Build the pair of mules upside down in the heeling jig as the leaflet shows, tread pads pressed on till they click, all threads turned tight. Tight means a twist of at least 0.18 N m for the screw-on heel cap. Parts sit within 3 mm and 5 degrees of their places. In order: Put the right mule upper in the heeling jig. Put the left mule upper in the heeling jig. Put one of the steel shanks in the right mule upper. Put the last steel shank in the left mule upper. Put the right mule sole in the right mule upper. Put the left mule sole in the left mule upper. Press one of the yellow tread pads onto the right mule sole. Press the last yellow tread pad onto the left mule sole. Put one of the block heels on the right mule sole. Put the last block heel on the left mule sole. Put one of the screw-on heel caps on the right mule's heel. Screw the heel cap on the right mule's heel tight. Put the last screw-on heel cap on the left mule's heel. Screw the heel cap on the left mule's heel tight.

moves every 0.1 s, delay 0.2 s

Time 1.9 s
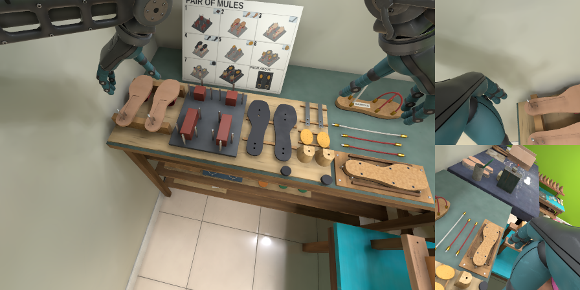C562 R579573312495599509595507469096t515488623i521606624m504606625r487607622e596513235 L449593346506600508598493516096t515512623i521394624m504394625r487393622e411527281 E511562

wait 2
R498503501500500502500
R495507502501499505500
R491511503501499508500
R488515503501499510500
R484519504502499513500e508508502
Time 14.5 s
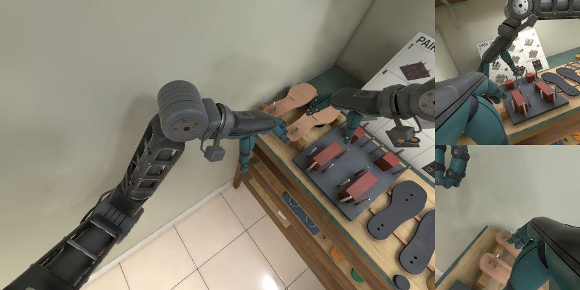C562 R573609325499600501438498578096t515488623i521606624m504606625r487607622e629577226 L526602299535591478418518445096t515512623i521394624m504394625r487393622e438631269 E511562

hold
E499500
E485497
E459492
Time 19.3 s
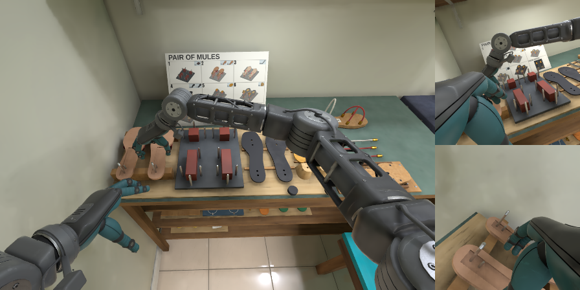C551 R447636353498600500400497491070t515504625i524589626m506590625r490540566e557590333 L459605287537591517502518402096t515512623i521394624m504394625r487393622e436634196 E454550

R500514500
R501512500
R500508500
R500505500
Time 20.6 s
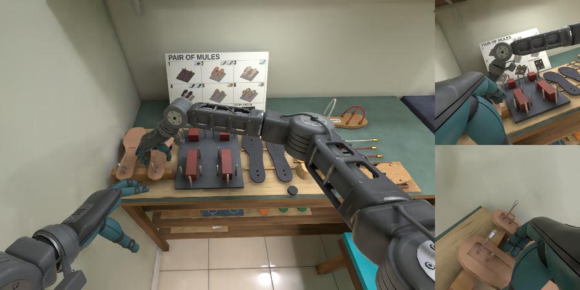C551 R446644353498600499401497490063t515508625i524586626m506585625r490540566e557593332 L459605287537591517502518402096t515512623i521394624m504394625r487393622e436634196 E454550

Rt500504500i500495500m500495500
Rt500504500i500495500m500495500
Rt500499500i500495500m500498500
Rt501512499i499495499m500495499r500500499
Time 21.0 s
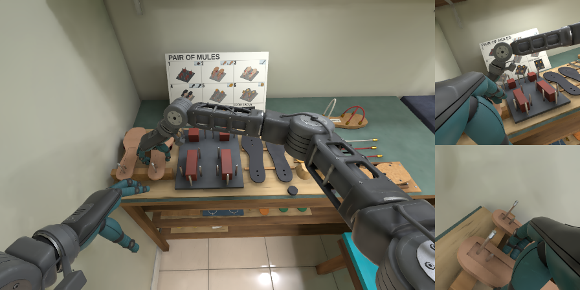C551 R446644353498600499401497490053t515511625i524580626m506580625r490540566e557593332 L459605287537591517502518402096t515512623i521394624m504394625r487393622e436634196 E454550

Rt502531494i499487498m499487496r500500497
Rt504547485i498480495m499480493
Rt504546485i498478495m499479493r500500497
R500497500t504547484i498475494m499476492r500500497
R500492500i498474494
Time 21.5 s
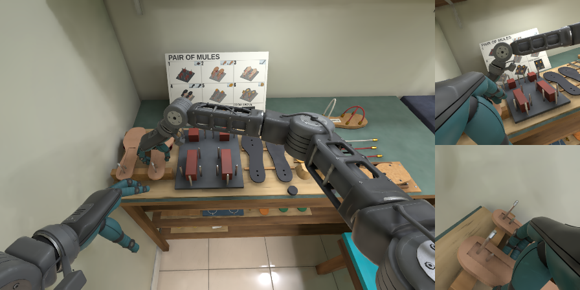C551 R446644353498600499401497490049t515514624i524578625m506578625r490540563e557593332 L459605287537591517502518402096t515512623i521394624m504394625r487393622e436634196 E454550

R500483501m500476492r500500497
R500475501t505547483i498475494r500500497
R503466500
R509460500r500501497
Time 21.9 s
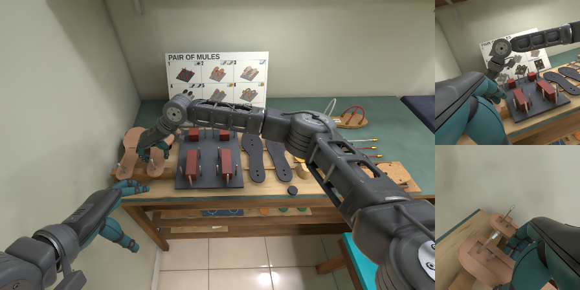C551 R446641353498600499401497490048t515514625i524578625m506577625r490540561e557592333 L459605287537591517502518402096t515512623i521394624m504394625r487393622e436634196 E454550

R523461501501499500500
R540470501502499500500e540485503
R550484501502500500500r500501499e550488500
R553498500502500500500
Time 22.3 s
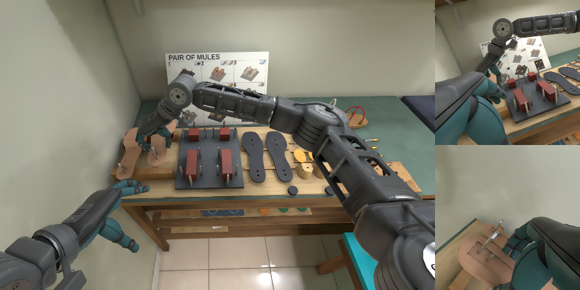C551 R451625353497600499401497489048t515514625i524578625m507577625r490541557e562587334 L459605287537591517502518402096t515512623i521394624m504394625r487393622e436634196 E454550

R544511500502500500500
R532519500
R518521500
R507519500
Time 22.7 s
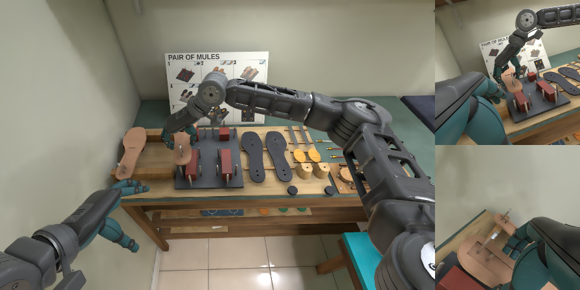C551 R473624353497600503401497489048t515514625i524578625m507577625r490542556e582583333 L459605287537591517502518402096t515512623i521394624m504394625r487393622e436634196 E454550

R501512500
hold
hold
hold
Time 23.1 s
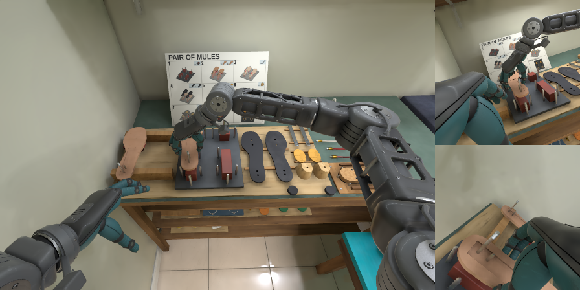C551 R476631353497600503401497489048t515514625i524578625m507577625r490542556e587585331 L459605287537591517502518402096t515512623i521394624m504394625r487393622e436634196 E454550

hold
R499500500501500500500
hold
R499499500
hold
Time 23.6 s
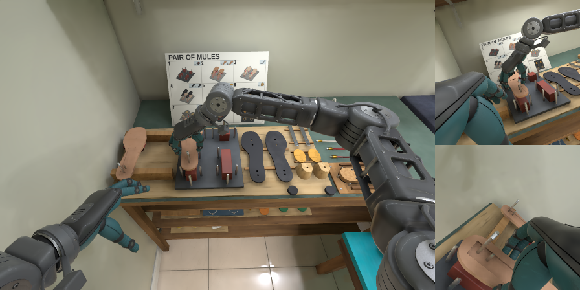C551 R476631353497600503401497489048t515514625i524578625m507577625r490542556e587585331 L459605287537591517502518402096t515512623i521394624m504394625r487393622e436634196 E454550

hold
hold
R501506501501501499500
R501510501501502499500
R501508500
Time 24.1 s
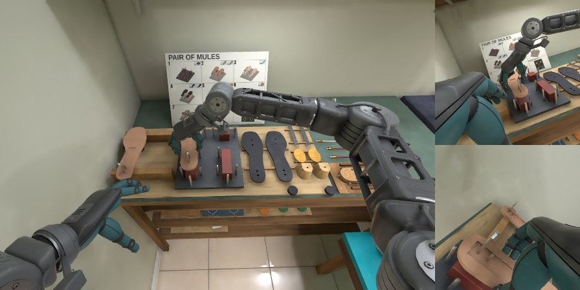C551 R476631353497600504401497489048t515514625i524578625m507577625r490542556e587585331 L459605287537591517502518402096t515512623i521394624m504394625r487393622e436634196 E454550

hold
hold
hold
R500504500
R500508500501500500500t506547483r500501500
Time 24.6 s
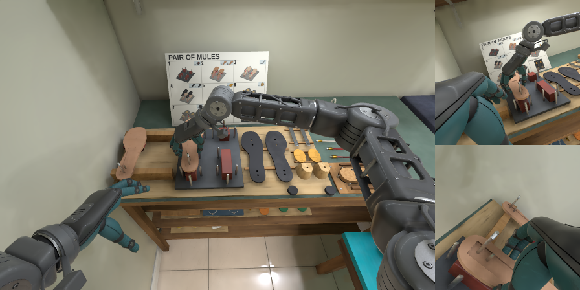C551 R476633354498600505400498491048t515514625i524578625m507577625r490542556e587585331 L459605287537591517502518402096t515512623i521394624m504394625r487393622e436634196 E454550

R500510500
R500510500
R500509500
R500508500
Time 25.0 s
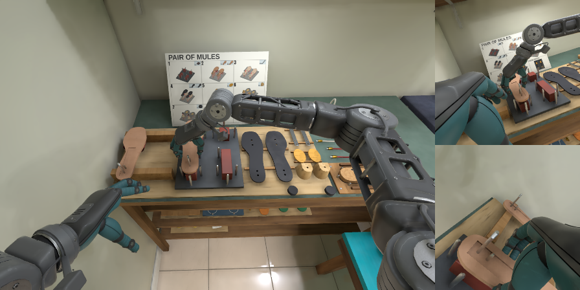C551 R476636354498600505400498491048t516514625i524578625m507577625r490543556e587586331 L459605287537591517502518402096t515512623i521394624m504394625r487393622e436634196 E454550

R500507500
R500505500
R500503500
R501502501
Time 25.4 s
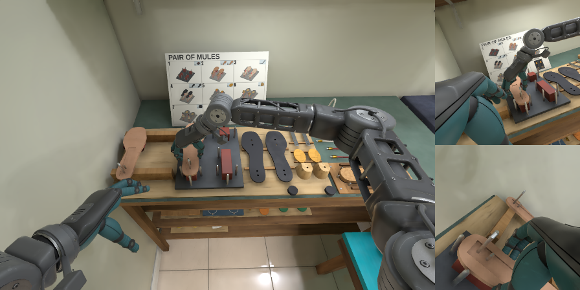C551 R476640354498600505400498491048t516514625i524578625m507577625r490543556e587587331 L459605287537591517502518402096t515512623i521394624m504394625r487393622e436634196 E454550

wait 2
R500501500t502525495i499487498m499488497
Rt500499500i500499500m500499500
R500502500t500498500i500502500m500502500
Rt500497500i500504500m500504500
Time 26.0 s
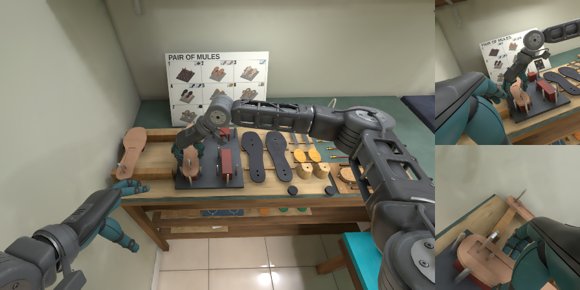C551 R476641354498600505400498491049t516514625i524578625m507577625r490543556e587587331 L459605287537591517502518402096t515512623i521394624m504394625r487393622e436634196 E454550

Rt500491499i500510500m500510500r500499502
Rt500488499i499515500m500514500r500499505
R500499500t499493500i499508500m500508500r500499505
Rt499499500i500501500m499502500r500499505
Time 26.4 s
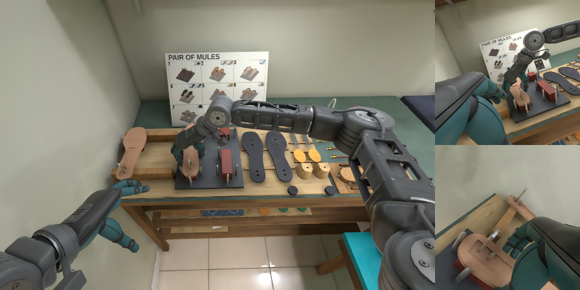C551 R476641354498600505400499491058t516509624i524583625m507582625r490543556e587588331 L459605287537591517502518402096t515512623i521394624m504394625r487393622e436634196 E454550

Ri500497500r500499505
Rt500503500r500499504
R500499500r500499503
hold
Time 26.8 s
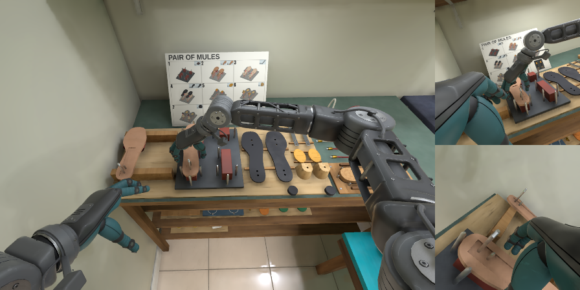C551 R476641354498600505400499491072t515503624i524590626m506590626r490541563e587588331 L459605287537591517502518402096t515512623i521394624m504394625r487393622e436634196 E454550

R500497500
R499493500
R493489500
R484488500499501500500
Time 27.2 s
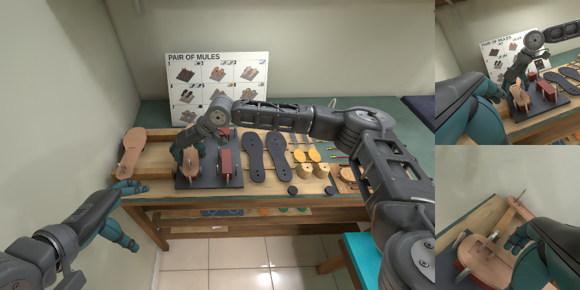C551 R476641354498600505400498491070t515504624i524590626m506590626r490540566e587587331 L459605287537591517502518402096t515512623i521394624m504394625r487393622e436634196 E454550

R472489500499502500500e475499506
R462491499499503500500
R455494499499504500500
R452496499499504500500
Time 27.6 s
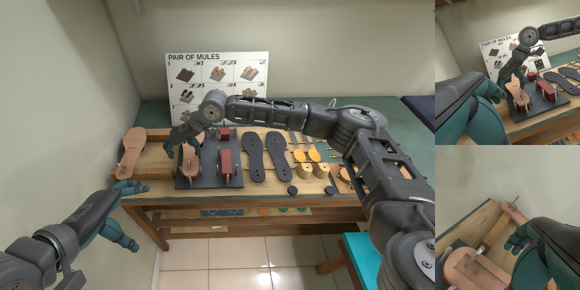C551 R472636354498600505400498492070t515504624i524590626m506590626r490540566e581587332 L459605287537591517502518402096t515512623i521394624m504394625r487393622e436634196 E454550

R450498499499504501500
R450498499499504501500
R450499499499504500500
R451499499499504500500e451498491
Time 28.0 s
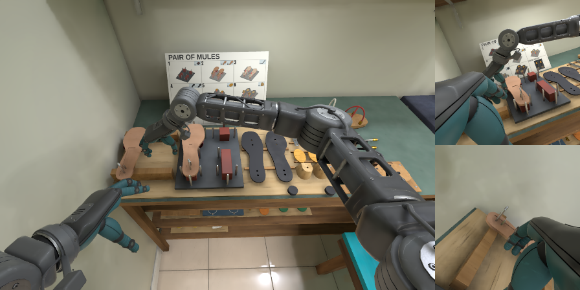C551 R453634353498600503400498497070t515504624i524590626m506590626r490540566e562589334 L459605287537591517502517402096t515512623i521394624m504394625r487393622e436634196 E454550

R456500499499504501500e456496490
R463501499500503501500
R473503500500502501500
R483506500
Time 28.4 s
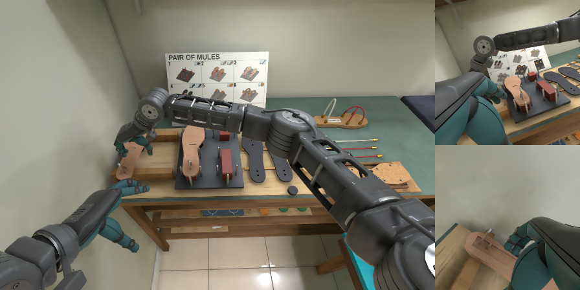C551 R430634353498600500400498504070t515504624i524590626m506590626r490540566e541588330 L459605287537591517502517402096t515512623i521394624m504394625r487393622e436634196 E454550

R492506500500501500500
R497504500
hold
R500500500
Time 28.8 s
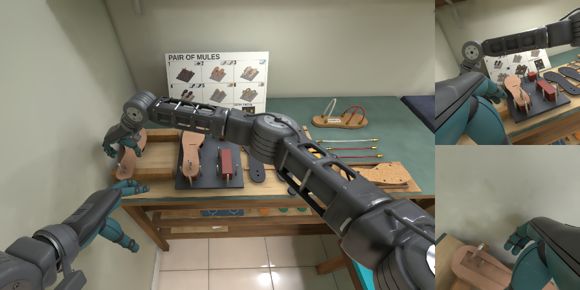C551 R422635353498600499400498505070t515504624i524590626m506590626r490540566e532589327 L459605287537591517502517402096t515512623i521394624m504394625r487393622e436634196 E454550

hold
R500503500
R499509499500500501500
R499513499
R500514499
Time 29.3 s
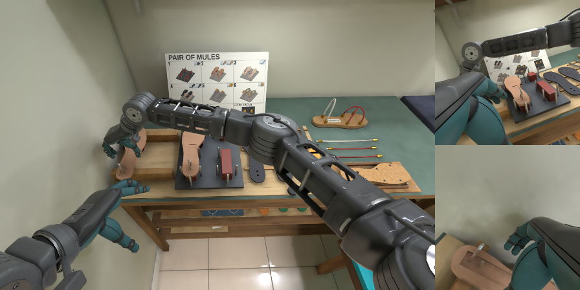C551 R421636353498600500400498506070t515504624i524590626m506590626r490540566e532589327 L459605287537591517502518402096t515512623i521394624m504394625r487393622e436634196 E454550

R500512500
R500510500
R500508500
R500505500
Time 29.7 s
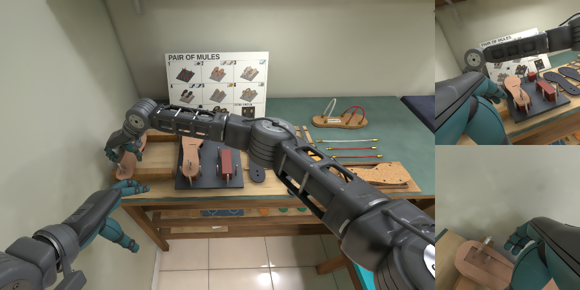C551 R421642353497600499400497506070t515504624i524590626m506590626r490540566e532592326 L459605287537591517502518402096t515512623i521394624m504394625r487393622e436634196 E454550

hold
hold
R500500500
hold
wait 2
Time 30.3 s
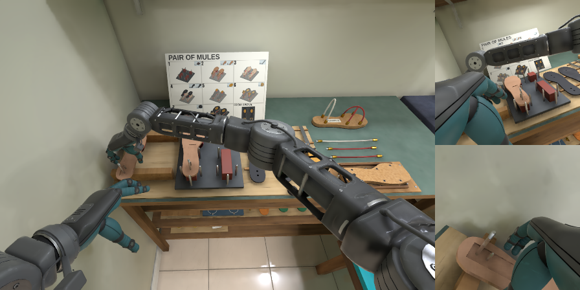C551 R421644352497600500400497506070t515504624i524590626m506590626r490540566e532593326 L459605287537591517502518402096t515512623i521394624m504394625r487393622e436634196 E454550

Rt500506500i500496500m500495500
hold
Ri500496500m500495500
Rt500505500i500496500m500495500
Rt500505500i500495500m500495500
Rm500495500
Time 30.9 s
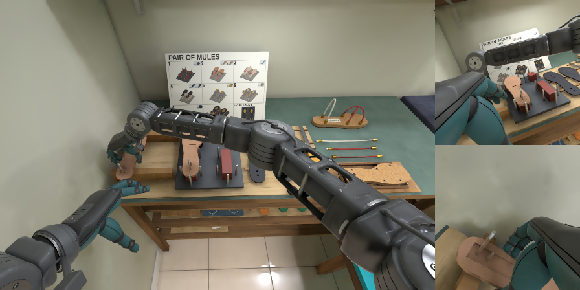C551 R421644352497600500400497506060t515510624i524585626m506584626r490540566e532593326 L459605287537591517502518402096t515512623i521394624m504394625r487393622e436634196 E454550

Rt500504500i500495500m500495500
Rt500499500i500499500m500499500
Rt501517498i499492499m500492498r500500499
Rt503535492i499484498m500484495r500500497
Rt504547484i498477495m500478492
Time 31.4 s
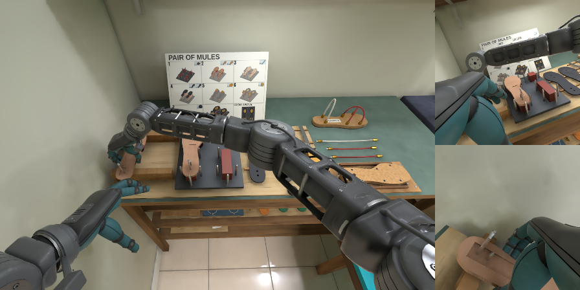C551 R421644352497600500400497506053t515512624i524581626m506580626r490540566e532593326 L459605287537591517502518402096t515512623i521394624m504394625r487393622e436634196 E454550

R500496500r500500497
R500491500t504546483i498475494m499476492r500500497
R500482501
R503476501r500500497
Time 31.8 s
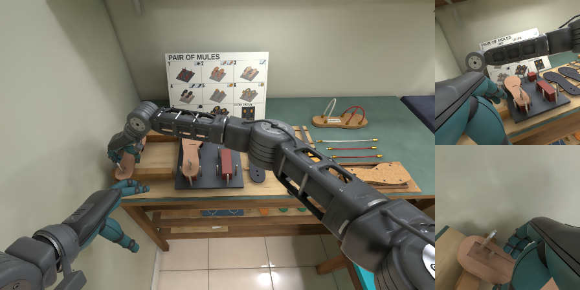C551 R421643352497600499400497506048t515516624i524580625m507579625r490540562e532593326 L459605287537591517502518402096t515512623i521394624m504394625r487393622e436634196 E454550

R511469501
R523468501r500501497e527486513
R536471501e538486516
R546479501501500500500
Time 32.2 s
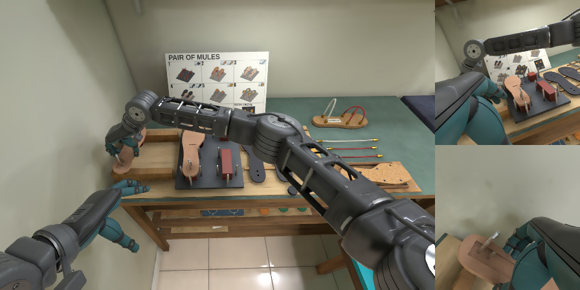C551 R424632353497600500400497506048t515516624i524580625m506579625r490540559e535589328 L459605287537591517502518402096t515512623i521394624m504394625r487393622e436634196 E454550

R551486501r500501498
R554491501
R554494501500500499500
R554496502r499501500
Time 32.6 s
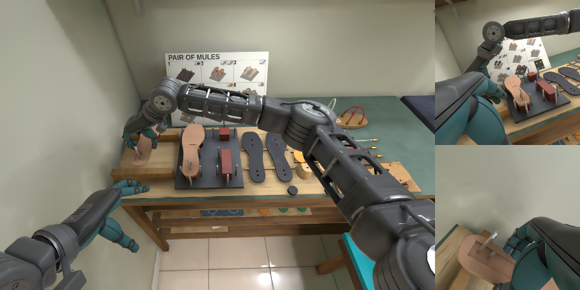C551 R441624353496600501400496506048t515516624i524580625m506579625r490541557e554585334 L459605287537591517502518402096t515512623i521394624m504394625r487393622e436634196 E454550

R554498502501499500500
R554497502
R554498501
R554497501500500499500
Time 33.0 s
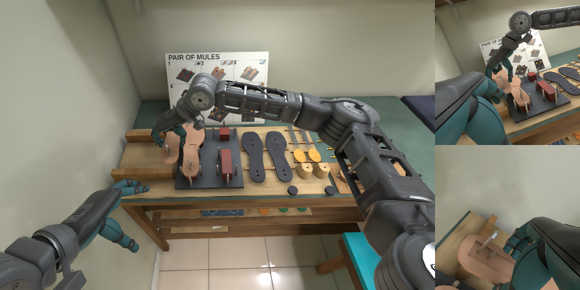C551 R466622354496600503400496506048t515516624i524580625m506578625r489543556e577584334 L459605287537591517502518402096t515512623i521394624m504394625r487393622e436634196 E454550

R554498502
R553499502501500500500
R551502502
R548506501
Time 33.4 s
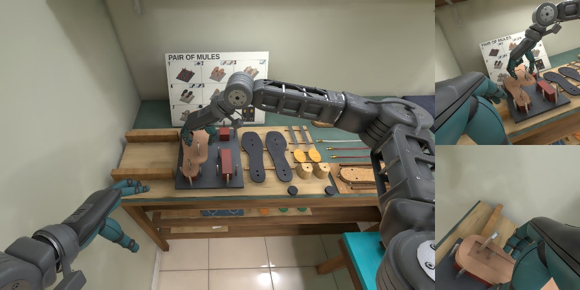C551 R489621354496600504400496506048t515516624i524580625m506578625r489543556e598580328 L459605287537591517502518402096t515512623i521394624m504394625r487393622e436634196 E454550

R537514501500500499500
R524520501
R510521500
R503516501
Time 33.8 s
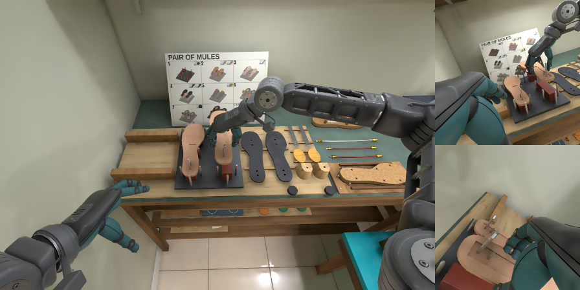C551 R506624354497600505400496506048t515516624i524580625m506578625r489543556e614573318 L459605287537591517502518402096t515512623i521394624m504394625r487393622e436634196 E454550

R500509501
hold
R500500500
hold
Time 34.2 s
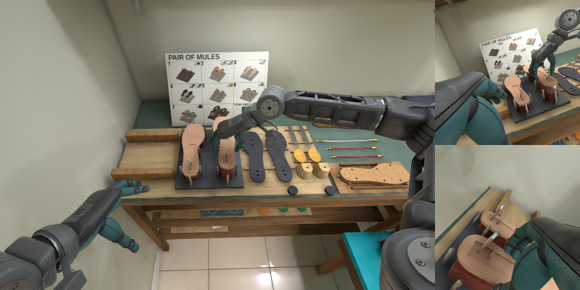C551 R509631355497600504400497505048t515516624i524580625m506578625r489543556e616573317 L459605287537591517502518402096t515512623i521394624m504394625r487393622e436634196 E454550

hold
R501504499501501499500
R501508499502501499500
R501507499501500499500
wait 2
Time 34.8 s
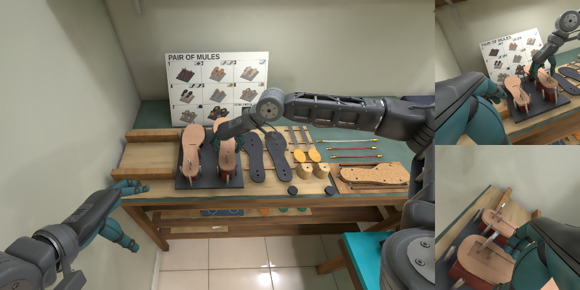C551 R509632354498600505400498506048t515516624i524580625m506578625r489543556e616573317 L459605287537591517502518402096t515512623i521394624m504394625r487393622e436634196 E454550

hold
R500503500
R500507500
R500510500
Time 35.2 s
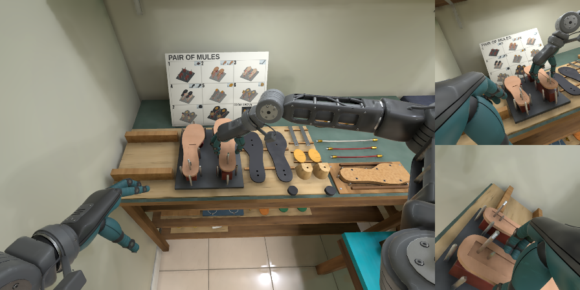C551 R509634354498600506400498506048t515516624i524580625m506578625r489543556e615573317 L459605287537591517502518402096t515512623i521394624m504394625r487393622e436634196 E454550

R500510501
R500509500
R500508500
R500506500
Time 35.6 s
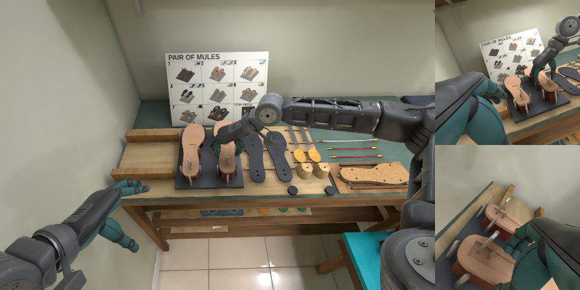C551 R509637354498600506400498506048t515516624i524580625m506578625r489543556e615574318 L459605287537591517502518402096t515512623i521394624m504394625r487393622e436634196 E454550

R500505500
R500503500
R500502500
hold
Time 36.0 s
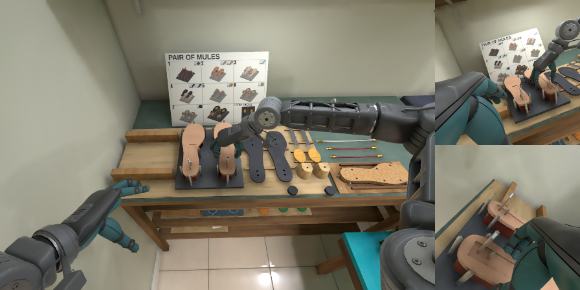C551 R509640354498600506400498506048t515516624i524580625m506578625r489543556e615575318 L459605287537591517502518402096t515512623i521394624m504394625r487393622e436634196 E454550

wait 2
R500500500t502525494i499487498m500488497
R500501500t501500500i500499500m500499500
Rt500498500i500502500m500502500
R500500500t500497500i500504500m500504500
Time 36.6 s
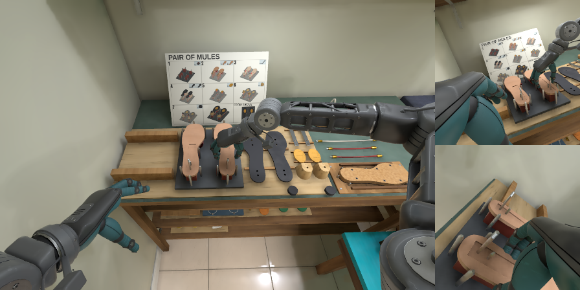C551 R509641354498600506400498506049t515515624i524580625m506579625r489543556e615575318 L459605287537591517502518402096t515512623i521394624m504394625r487393622e436634196 E454550

Rt500489499i500510500m500510500r500499502
R500499500t500491499i500510500m500509500r500499505
R500496500t500496500i500504500m500503500r501499505
R500492500t500502500i500497500m500498500r501499506
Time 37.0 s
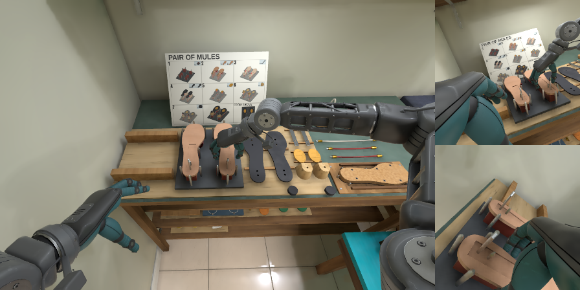C551 R509641354498600506400498506064t515507624i524587625m506586625r489542557e615575318 L459605287537591517502518402096t515512623i521394624m504394625r487393622e436634196 E454550

R500486500r501499505
R500482500i500497500r500499504
R500482500
R500485501
